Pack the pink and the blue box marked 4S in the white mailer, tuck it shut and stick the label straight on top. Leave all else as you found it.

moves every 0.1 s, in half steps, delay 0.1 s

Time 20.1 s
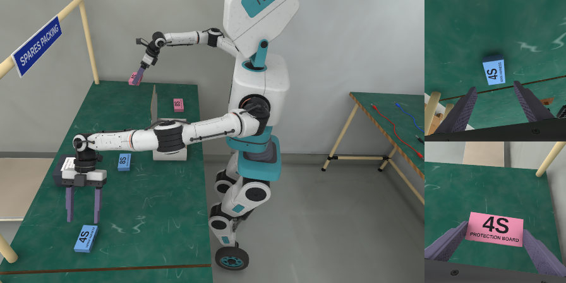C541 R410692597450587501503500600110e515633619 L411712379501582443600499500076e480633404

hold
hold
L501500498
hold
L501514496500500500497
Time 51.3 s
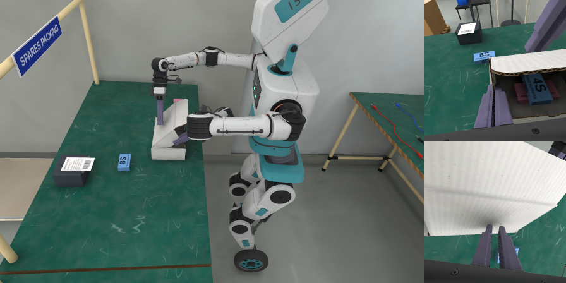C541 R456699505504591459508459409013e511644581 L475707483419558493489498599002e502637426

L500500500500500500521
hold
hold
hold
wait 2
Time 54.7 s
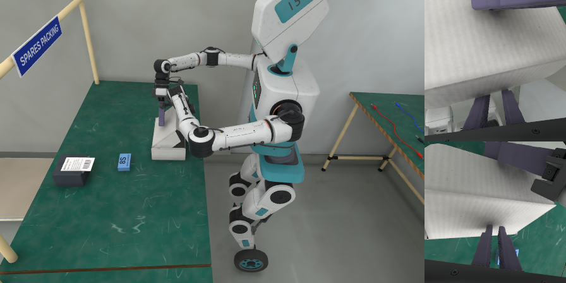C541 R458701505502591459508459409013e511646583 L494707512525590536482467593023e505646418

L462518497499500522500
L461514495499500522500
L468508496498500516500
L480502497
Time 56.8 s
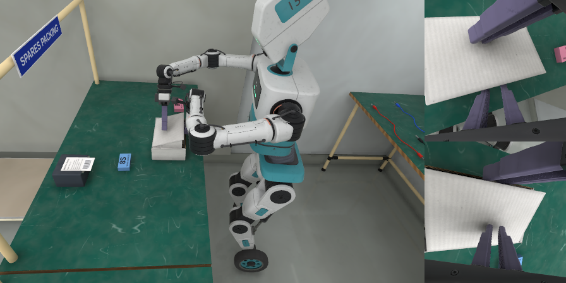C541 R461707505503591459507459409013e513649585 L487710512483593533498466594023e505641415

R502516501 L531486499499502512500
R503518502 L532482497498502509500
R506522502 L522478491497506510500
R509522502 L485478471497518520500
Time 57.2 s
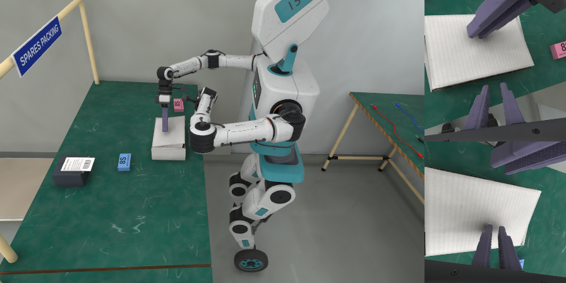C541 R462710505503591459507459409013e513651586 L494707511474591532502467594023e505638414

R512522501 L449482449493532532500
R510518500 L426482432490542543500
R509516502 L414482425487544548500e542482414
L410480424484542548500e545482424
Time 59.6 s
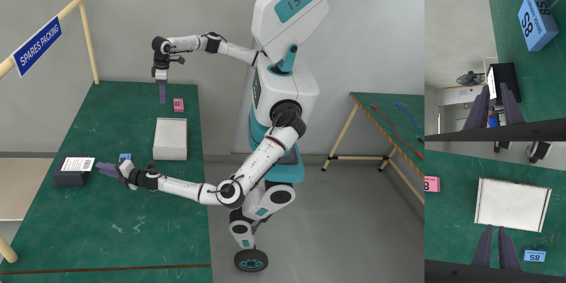C541 R458679522500600500508500400013e509624575 L403712442410522538524597501023e532678391

hold
hold
R502502501 L500498503
hold
hold
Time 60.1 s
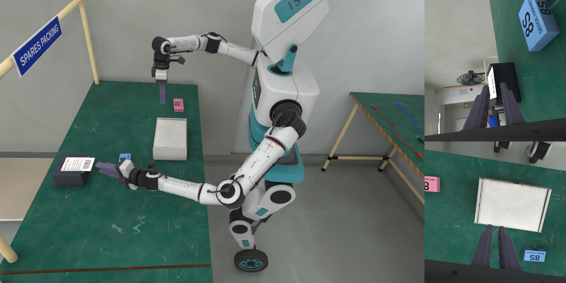C541 R458679522500600500508500400013e509624575 L403712442410522538524597502023e532678391

L500500500
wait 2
L489500504
L477502510500502500500
L474502515
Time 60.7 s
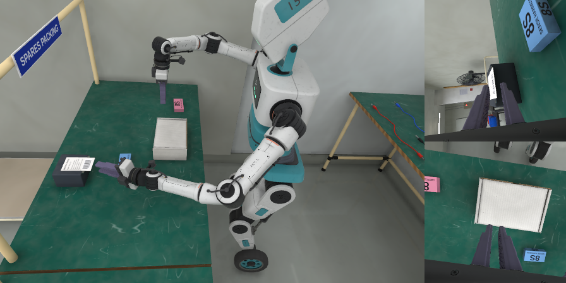C541 R458679522500600500508500400013e509624575 L402712443410522538524597502023e532678392

L473504512
L474500511
L477500510
L482496507
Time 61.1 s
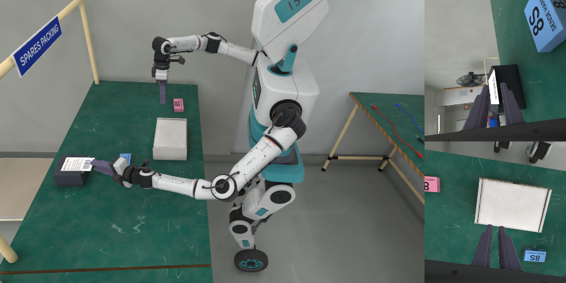C541 R458679522500600500508500400013e509624575 L396712446411522539524597502023e526680401

L488496506
L494498501
hold
hold
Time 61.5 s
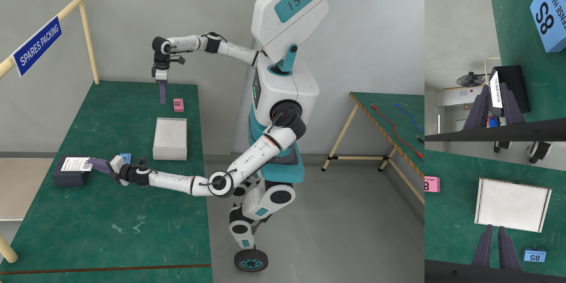C541 R458679522500600500508500400013e509624575 L394712447411522539524597502023e525680402

hold
L500500500500500500477
hold
hold
hold
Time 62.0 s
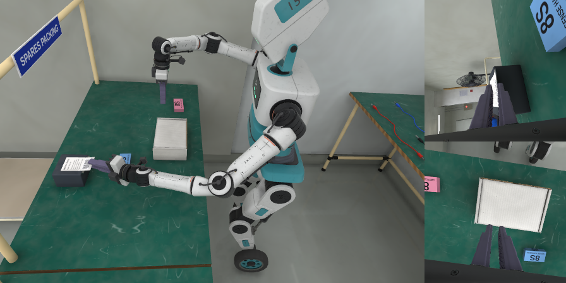C541 R458679522500600500508500400013e509624575 L394712447411522539524597502000e525680402

hold
hold
R499508494 L503494500
R495522486 L507488498
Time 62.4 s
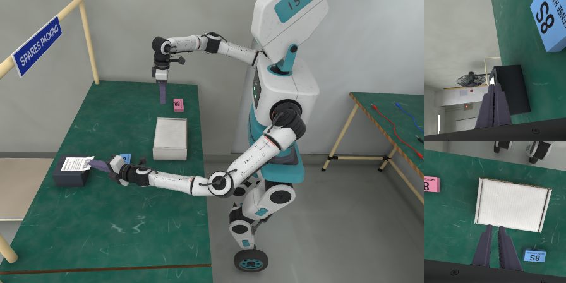C541 R458680521500600500508500400013e509625575 L394711447410522539524597502000e525679402

R492538481 L512482497
R491546476 L514476495
R491542478 L517468498
R492524487 L522454501
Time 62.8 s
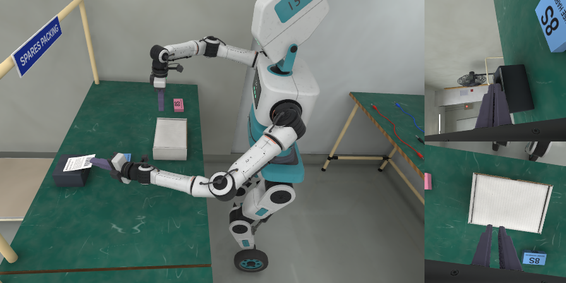C541 R456687517501600500508500400013e508628571 L396707446410522539524597502000e525675397

R496510495 L538446513
L559450532502502501500
L577464551e510432460
L586476562e504444475
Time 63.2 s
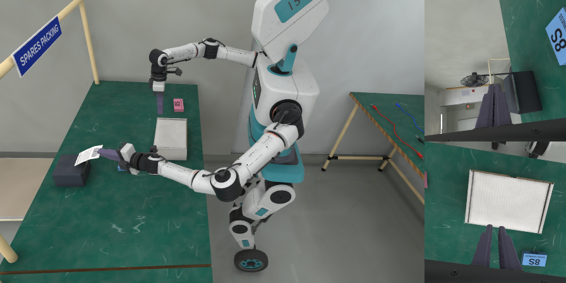C541 R456690516500600500508500400013e508629570 L409695452410521539524597503000e526656384

L588482569498500499500e502468487
L590490573e505494494
L590494576e499502502
L588498576e492510511
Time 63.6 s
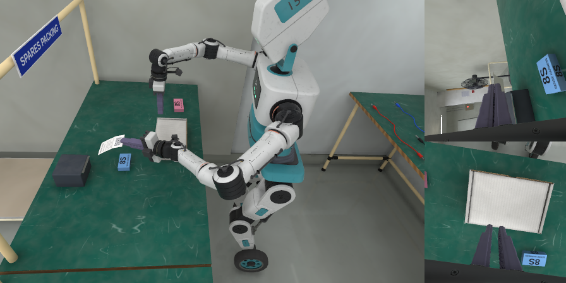C541 R456690516500600500508500400013e508629570 L426693465410522539524597502000e527652381

L586500578500502503500e487516518
L586506578
L585506577
L586508575
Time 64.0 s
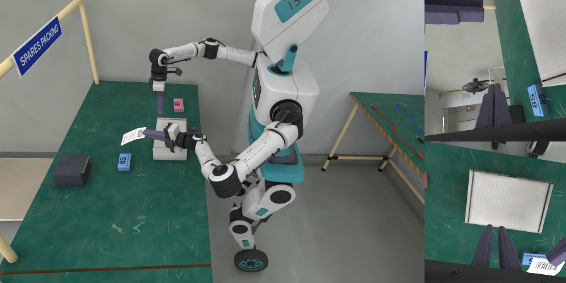C541 R456690516500600500508500400013e508629570 L446693482410521539523597502000e524655385

L586510575e475542553
L585512577500500503500e473546565
L582514574e478552571
L574514568e486552572
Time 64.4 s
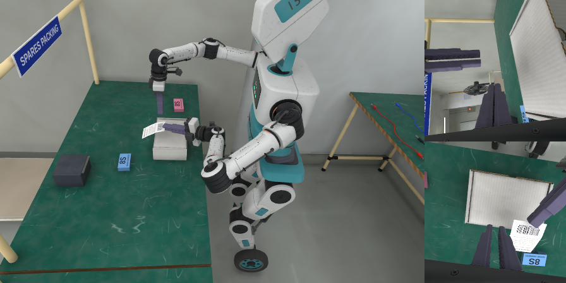C541 R456690516500600500508500400013e508629570 L467696500410520539522597502000e518668401

L562512557500502503500e491544561
L546508542
L528506526
L512504511
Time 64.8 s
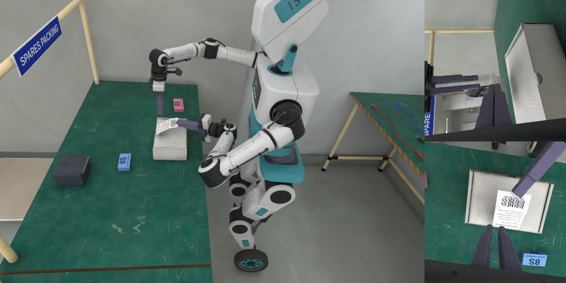C541 R456690516500600500508500400013e508629570 L477698510410518540521598502000e517674410

hold
hold
L500500500
R502510494 L506504499
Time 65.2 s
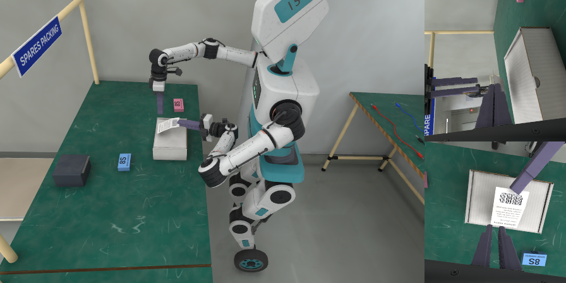C541 R456690516500600500508500400013e508629570 L477698510410518540521598502000e517676412

R506526485 L516512499
R510536480 L520520500
R509538479 L517522500500502497500
R509540479500502500500 L511526498500502493500
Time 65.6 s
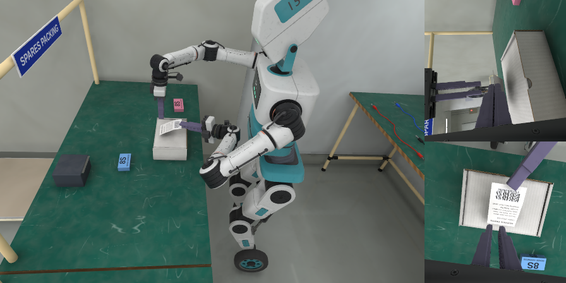C541 R457695513500600500508500400013e507632569 L481701510410519540521598502000e518678412

R508542483 L506528499501500488500
R507544488 L502528501501500488500
R505544496 L499524502500500490500e499498502
R503544500 L498516499
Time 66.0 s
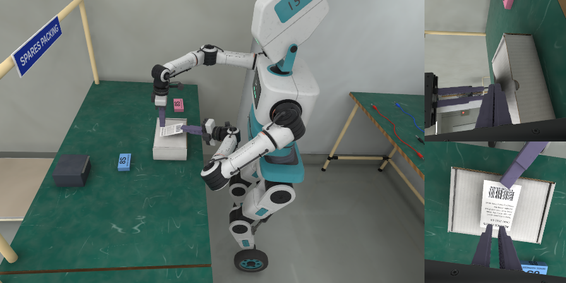C541 R459705509500600500507500400013e507636567 L482707510412525541529596502000e520679412

R502540501 L500508500500500497500
R503532500
R501524498
R500516500
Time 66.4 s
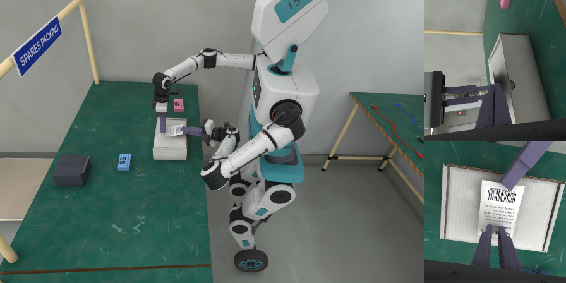C541 R459713510500600500507500400013e507640567 L482709510413527541531595502000e519679412

R500508500
hold
hold
hold
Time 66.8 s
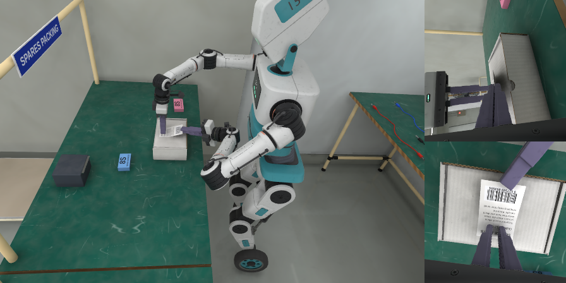C541 R459714509500600500507500400013e507641567 L482709510413527541531595502000e519679412

hold
L501500498
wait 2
L501500498500500500510
L501500498500500500509
hold
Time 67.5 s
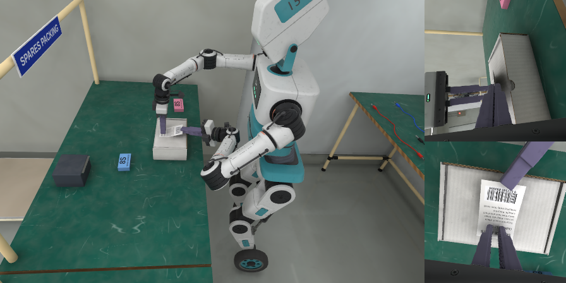C541 R459714510500600500507500400013e507641567 L482709510413527541531595502000e519679411

hold
hold
hold
hold
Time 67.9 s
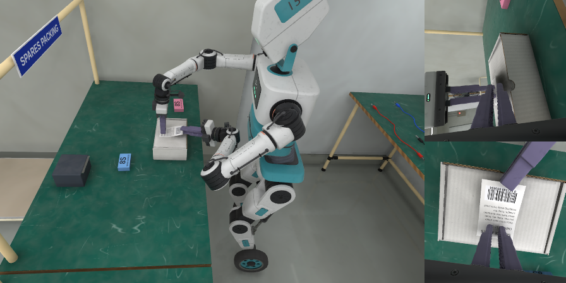C541 R459714510500600500507500400013e507641567 L482709510413527541531595502008e519679411

R500504500
L501500498
L507498498
L516494492
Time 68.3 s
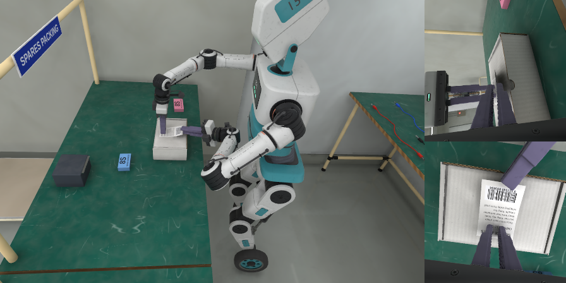C541 R459714510500600500507500400013e507641567 L482709510413527541531595502008e520679411

L525492487
R500502500 L532486481500506503500
R500498500 L536478479501518508500
R502490501 L533472480502528514500e509456432
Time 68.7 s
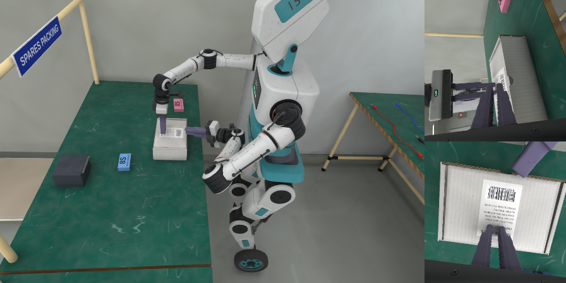C541 R459714510500600500507500400013e507641567 L489705506415525546528596501008e522678405

R507478500 L530468483504532515500
R517476500 L529464485504532515500
R530482500 L531464486502534517500
R536492502 L527468488502530514500
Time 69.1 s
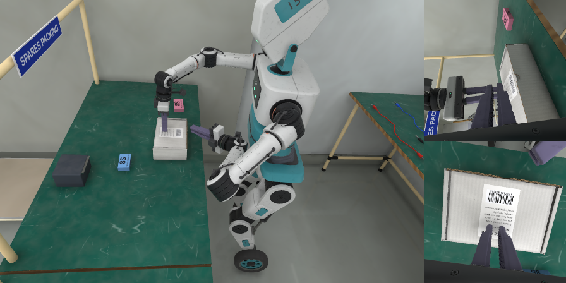C541 R463710510500600500507500400013e507639570 L496698502426514566516599497008e526666389

R533508503 L521476489502524511500
R523520503 L515484494501516508500
R512524501
R502520501 L500498500500502500500
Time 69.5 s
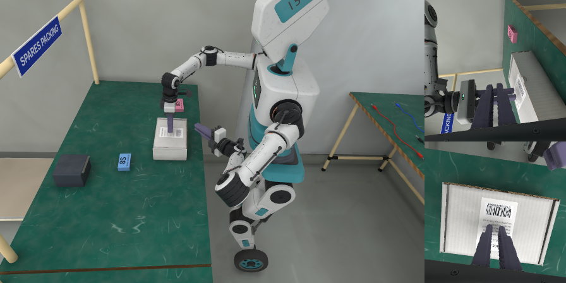C541 R468712510500600500507500400013e508640573 L499694501434509575510599496008e530661382

R500514500
R500502500
R500490500
R504480501
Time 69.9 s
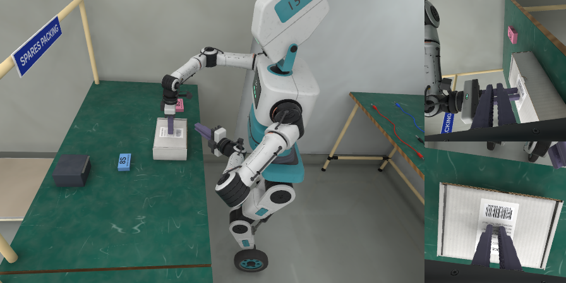C541 R468713510500600500507500400013e508641573 L499694501435509575510599496008e531660381

R516476502
R529480502
R536490502
R533504503
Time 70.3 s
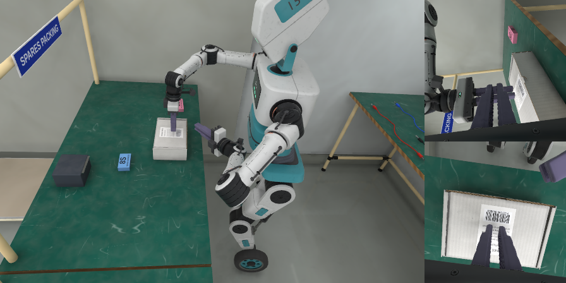C541 R472710510500600500507500400013e509639576 L499694501435509575510599496008e531660381

R526516502
R516522502
R507524500
R501520498
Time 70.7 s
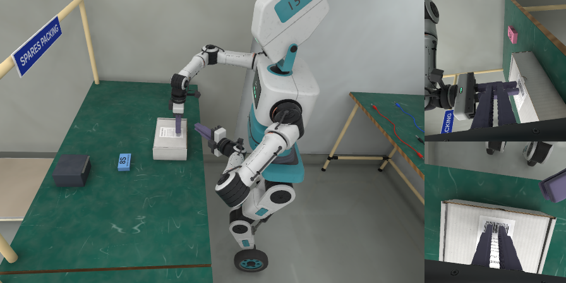C541 R477714511500600500507500400013e510641579 L499694501435509575510599496008e531660381

R500510500
hold
hold
R500478500500500500540 L499492492500500500540
R500454503500500500540 L500484483500500500540
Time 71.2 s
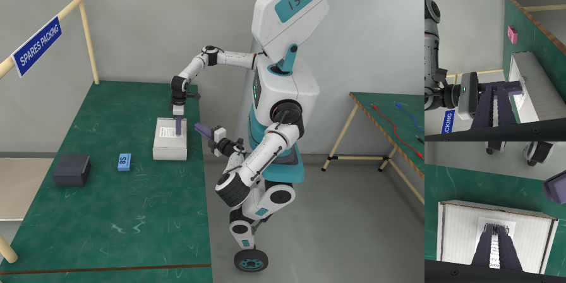C541 R477715511500600500507500400013e510642579 L499694501435509575510599496008e531660381

R504442518500500500540 L503478480500500500540
R508442539500500500540 L503478480500500500540e517476478
R513442560500500500534 L500480480500500500540e519476479
R517442573 L502480481500500500520e520478480
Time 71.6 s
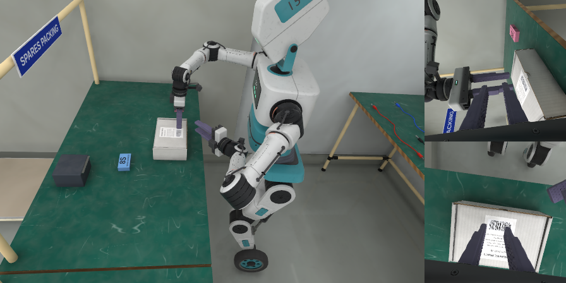C541 R478703515500600500507500400047e511636583 L500690496435509575510599496040e534656377

R519442577 L502486484
R519444577 L502492491
R516444578 L498496496
R517448573
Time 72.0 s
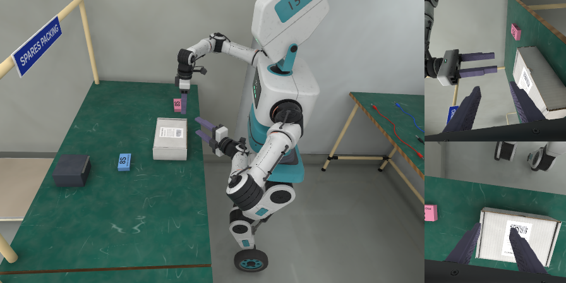C541 R482691531499600500507500400060e518631598 L500687493435510575510599496060e538652373

R512466544
L500500500
hold
hold
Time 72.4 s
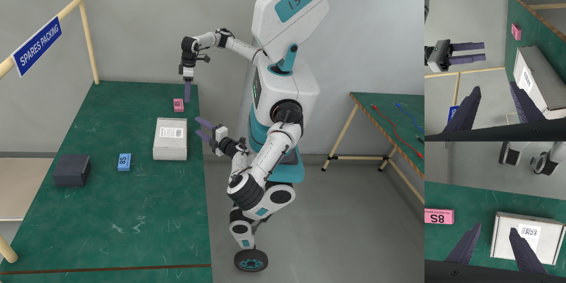C541 R485683542500600500507500400060e523628605 L500687493435509575510599496060e538652373

hold
hold
R500500500
hold
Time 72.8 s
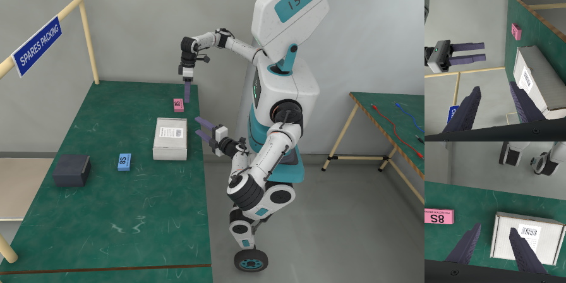C541 R485683541500600500507500400060e523628605 L500687493435509575510599496060e538652373

hold
hold
hold
hold
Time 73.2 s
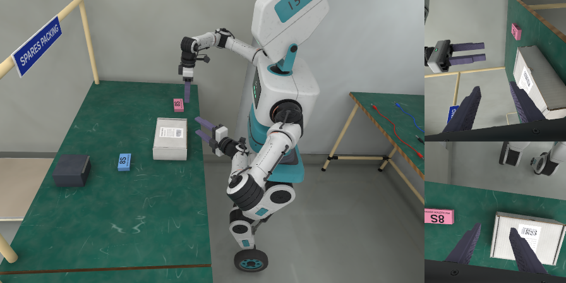C541 R485683541500600500507500400060e523628605 L500687493435509575510599496060e538652373

done
